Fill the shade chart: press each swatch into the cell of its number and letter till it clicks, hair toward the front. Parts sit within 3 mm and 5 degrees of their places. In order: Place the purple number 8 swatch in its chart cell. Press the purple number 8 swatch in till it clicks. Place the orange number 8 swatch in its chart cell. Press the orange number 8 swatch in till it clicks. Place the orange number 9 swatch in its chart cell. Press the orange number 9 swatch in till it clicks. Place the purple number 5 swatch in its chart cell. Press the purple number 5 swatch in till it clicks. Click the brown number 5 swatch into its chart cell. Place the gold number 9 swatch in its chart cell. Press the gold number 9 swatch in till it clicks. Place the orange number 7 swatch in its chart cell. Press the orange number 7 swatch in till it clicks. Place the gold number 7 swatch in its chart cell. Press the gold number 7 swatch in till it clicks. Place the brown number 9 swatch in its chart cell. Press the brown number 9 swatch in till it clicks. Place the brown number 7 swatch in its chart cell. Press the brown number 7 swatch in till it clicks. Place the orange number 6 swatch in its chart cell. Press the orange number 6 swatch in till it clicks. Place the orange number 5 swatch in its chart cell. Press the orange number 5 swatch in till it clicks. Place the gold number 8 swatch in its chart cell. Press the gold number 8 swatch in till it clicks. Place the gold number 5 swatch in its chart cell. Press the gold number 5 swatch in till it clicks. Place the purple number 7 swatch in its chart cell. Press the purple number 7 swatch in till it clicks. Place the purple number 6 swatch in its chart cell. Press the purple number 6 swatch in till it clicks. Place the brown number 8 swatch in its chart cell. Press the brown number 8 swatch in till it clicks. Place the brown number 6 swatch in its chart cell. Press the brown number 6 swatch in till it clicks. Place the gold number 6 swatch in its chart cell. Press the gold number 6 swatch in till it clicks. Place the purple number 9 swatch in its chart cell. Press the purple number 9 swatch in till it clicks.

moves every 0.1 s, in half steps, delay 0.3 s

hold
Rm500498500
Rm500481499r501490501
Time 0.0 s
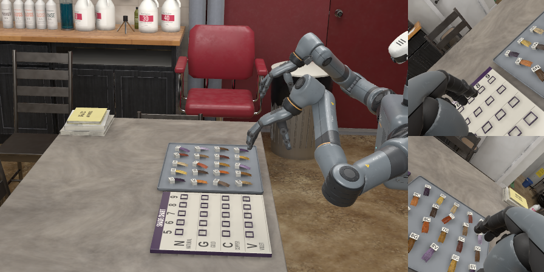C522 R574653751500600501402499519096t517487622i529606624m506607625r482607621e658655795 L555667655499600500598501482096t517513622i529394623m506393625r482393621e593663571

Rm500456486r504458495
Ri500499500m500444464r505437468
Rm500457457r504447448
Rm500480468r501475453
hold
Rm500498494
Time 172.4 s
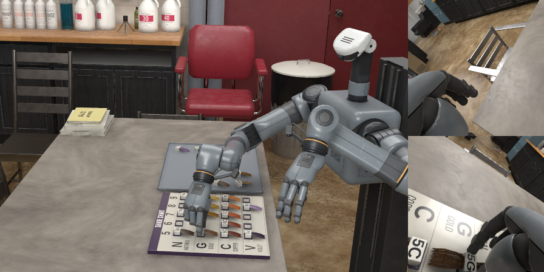C522 R500720613499600497462497408011t516528623i525565624m506545563r486542557e543686719 L558667550499600499555501584096t517513622i529394623m506393625r482393621e651663553

R500496500t500498500i500502500
R500482500t500498500i500503500
R499470496t500494500i500506500m500499502r500499502e492482499
R490476475m500499506r500499505
R480492459r500498506
R485504465m500500506r500499506
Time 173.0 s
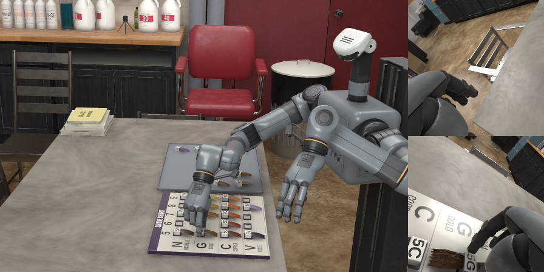C522 R500717612499600497462497408016t516524623i526569624m506545563r487542557e542684719 L558667550499600499555501584096t517513622i529394623m506393625r482393621e651663553

R493512483t501499500m500500506r500499505
R498516495m500500505
R499520502m500500504r500500502
R497530501
R498536499t501499501r500500501
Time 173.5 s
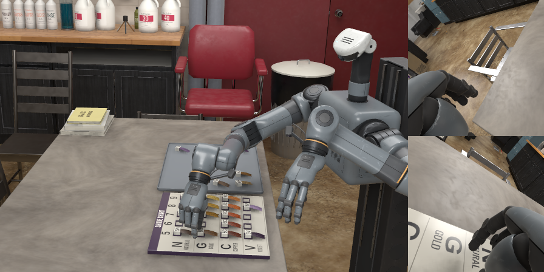C522 R497717605499600497462497408022t516520623i526573624m506544572r487540565e542681711 L558667550499600499555501584096t517513622i529394623m506393625r482393621e651663553

R497538501
R497536501498502499500
hold
hold
R497522503
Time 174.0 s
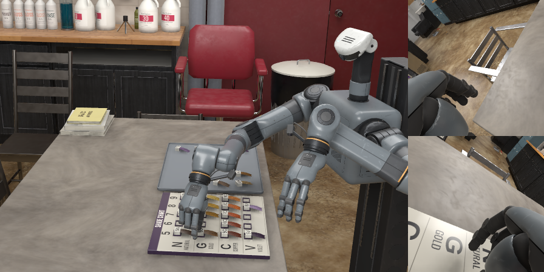C522 R497717605498600497462497408022t516520623i526573624m506544575r487540567e542681710 L559667551499600499555501584096t517513622i529394623m506393625r482393621e651663553

R499506504t502500502
R499486502
R500466506t502499501
R500456525t500500499
R496462549
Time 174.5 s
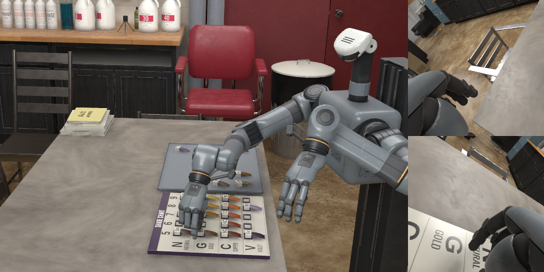C522 R497716606499600498461498408023t517519625i526573624m506544575r487540567e542681711 L558668550500600499555501584096t517513622i529394623m506393625r482393621e651663553

R491474575t499500499
R489480593
R487484604e496506590
R488488606
R488490608
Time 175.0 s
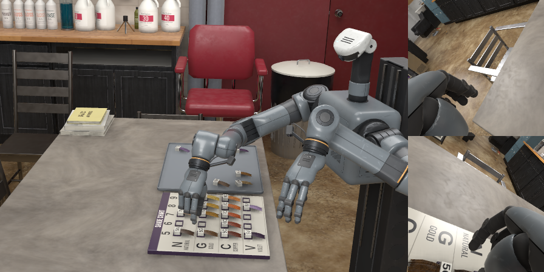C522 R496708618498600496461496408023t517519624i526573624m506544575r487540567e540682725 L558667550499600499555501584096t517513622i529394623m506393625r482393621e651663553

R488492608501502498500
R487494610
R487496610503502499500
R486496607503502499500
R486496607501504498500
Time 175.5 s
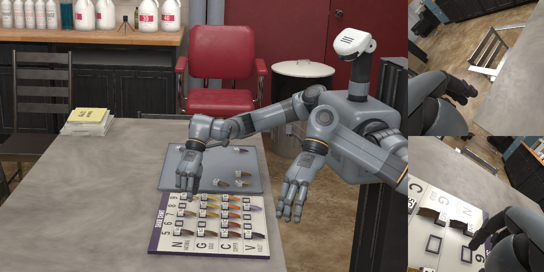C522 R493705647498600496460495408023t517519624i526573624m506544575r487540567e543683750 L558667550499600499555501584096t517513622i529394623m506393625r482393621e651663553

R485496609
R487496610501502498500
R488498608501504498500
R486500607
R486500607502504501500
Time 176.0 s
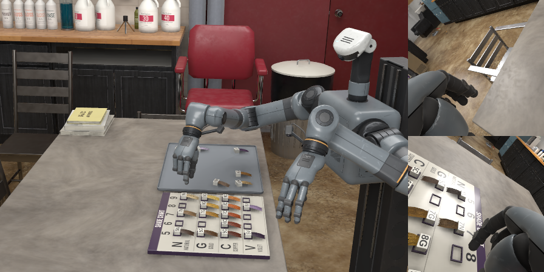C522 R489703677498600496458496409023t517519624i526573624m506544575r487540567e553682771 L558667550499600499555501584096t517513622i529394623m506393625r482393621e651663553

R486500607
R486500607500504500500
R486500607
R486500607501504498500
R486500607501504498500
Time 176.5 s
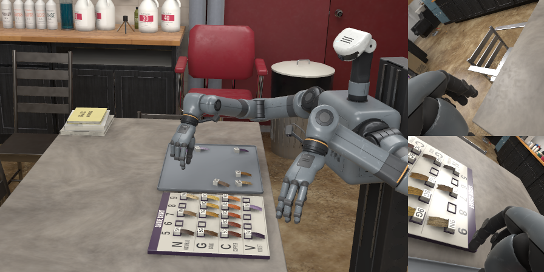C522 R486703707498600497455496411023t517519624i526573624m506544575r487540567e565678785 L558667550499600499555501584096t517513622i529394623m506393625r482393621e651663553

R486502607500504500500
R486504607502504501500
R486504607
R486504607501504498500e516482514
R486504607
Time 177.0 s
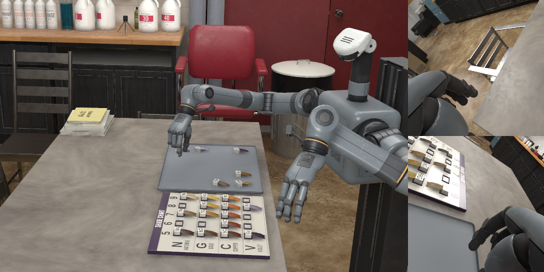C522 R482704739498600496452496413023t517519624i526573624m506544575r487540567e574674793 L558667550499600499555501584096t517513622i529394623m506393625r482393621e651663553

R485504609502504501500
R485506609
R486508605
R488508595502502501500
R490510583
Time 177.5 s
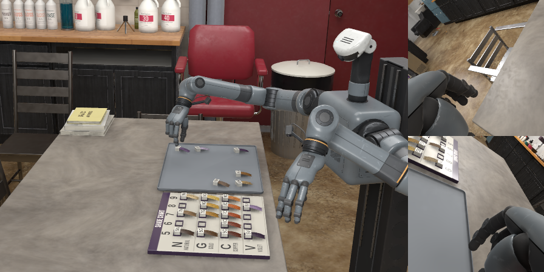C522 R479705766498600497449496414023t517519624i526573624m506544575r487540567e577671795 L558667550499600499555501584096t517513622i529394623m506393625r482393621e651663553

R492510565502502501500
R494510549
R496508530501502498500
R497508516
R500506506
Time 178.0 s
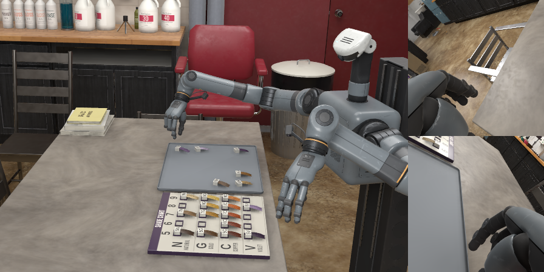C522 R477708789498600497448496415023t517519624i526573624m506544575r487540567e573670793 L558667550499600499555501584096t517513622i529394623m506393625r482393621e651663553

hold
hold
hold
R505522498
R508544496500502500500
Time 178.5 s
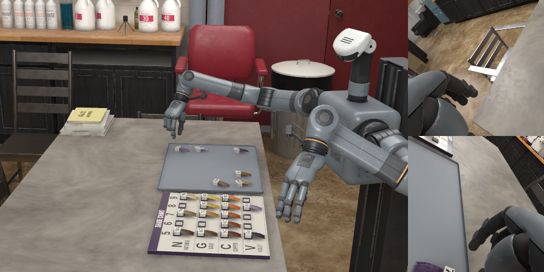C522 R477709791499600497448496415023t517519624i526573624m506544575r487540567e571671792 L558667550499600499555501584096t517513622i529394623m506393625r482393621e651663553

R505550498
R503542499e506510500
R501534498
R500526500t500503500i500499501
R500518500t500508500i500493501
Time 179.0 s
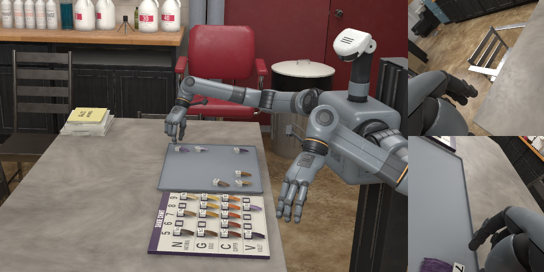C522 R478719791499600497447496415023t517519624i526573624m506544575r487540567e573674793 L558667551499600499555501584096t517513622i529394623m506393625r482393621e651663553

R500510500t500512500i499489500
R500504500t500511500i499488500
Rt500503499i500495499
Rt501506498i500492497m500500497r500500498
Rt501511496i499489495r500500497
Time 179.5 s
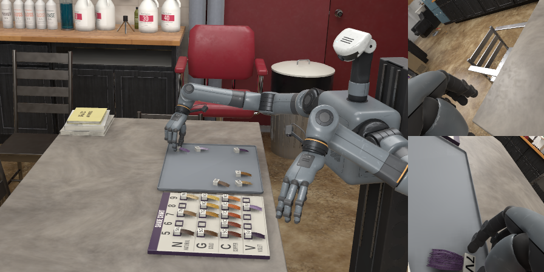C522 R478723791499600497447496415012t517527624i525566625m506544575r487540567e573675792 L558667550499600499555501584096t517513622i529394623m506393625r482393621e651663553

Rm500500497
Rt502512497i499489497m500500497r500500497
R503496499m500500497r500500497
R502486494m500500497
R503472486m500500497r500500497
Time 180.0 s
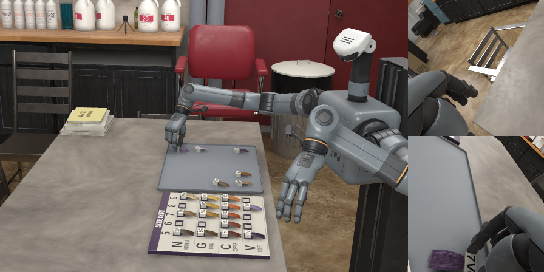C522 R478723791499600497447496415010t516528623i525564624m506544571r487540564e573675792 L558667550499600499555501584096t517513622i529394623m506393625r482393621e651663553

R506462466
R510460442m500500497r500500497
R514462418500498500500
R517466404m500500497r500501498
R521474397498498499500e518492510
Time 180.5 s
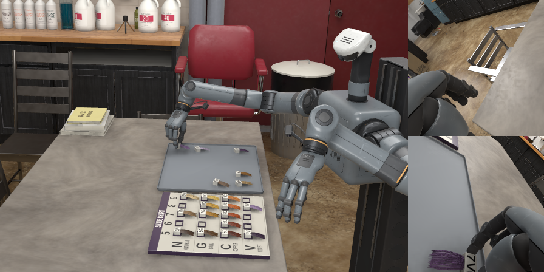C522 R479717785498600497447497415010t516528623i525564625m506544567r487540560e577673795 L558667551500600499555501584096t517513622i529394623m506393625r482393621e651663553

R524480396498496499500e510490508
R526484397m500501499r500501499
R526486397498496499500
R527488397498496499500
R530490396500496500500
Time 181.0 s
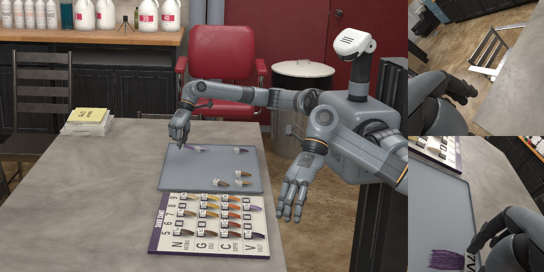C522 R484709756498600497449497414010t516528623i525564625m506544564r487541557e581671797 L558667550500600499555501584096t517513622i529394623m506393625r482393621e651663553

R534492397500494500500
R536494398497494501500
R537496399497494501500
R539496399498496499500
R541496402498496499500
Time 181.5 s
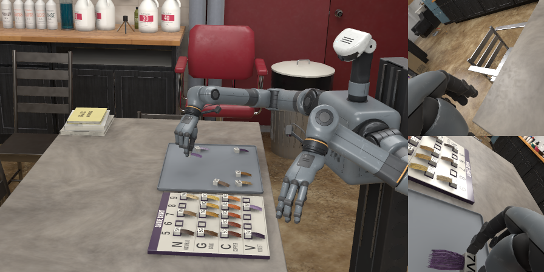C522 R492706728498600497453497412011t516528623i525564625m506545563r487542557e578673795 L558667550499600499555501584096t517513622i529394623m506393625r482393621e651663553

R543498403500494500500
R547500402500494500500
R547500402498494499500
R548500405498494499500
R550500405500494500500
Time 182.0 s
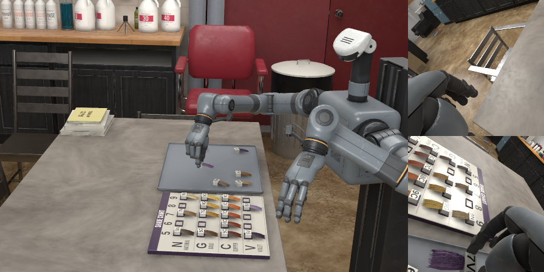C522 R502705703498600497456497410011t516528623i525564625m506545563r487542557e571677790 L558667550499600499555501584096t517513622i529394623m506393625r482393621e651663553

R552502406500494500500t504512497r500501500
R552504406
R553506408500496500500
R555506409500494500500
R557506410
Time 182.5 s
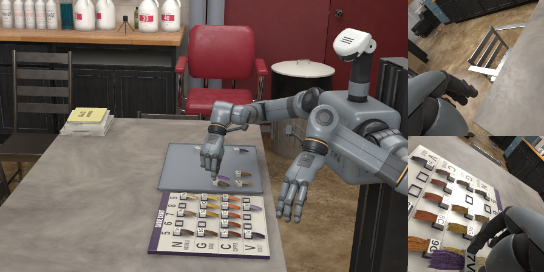C522 R516706674499600497461497408011t517528623i525564625m506545563r486543557e560684777 L558667550500600499555501584096t517513622i529394623m506393625r482393621e651663553

R556508412497496501500
R551510420497496501500
R543512430500496500500
R534514446
R526512461
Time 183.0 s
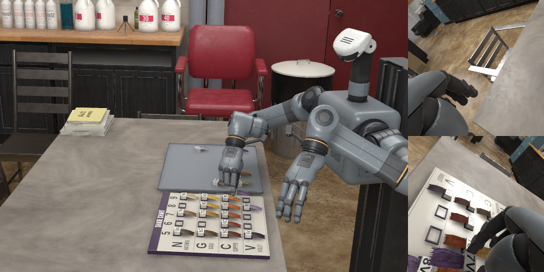C522 R530708652499600497464496407011t518528623i525564625m506545563r486543557e551690759 L558667550500600499555501584096t517513622i529394623m506393625r482393621e651663553

R517512476
R508510488498498499500t501512497
hold
R500502500
hold
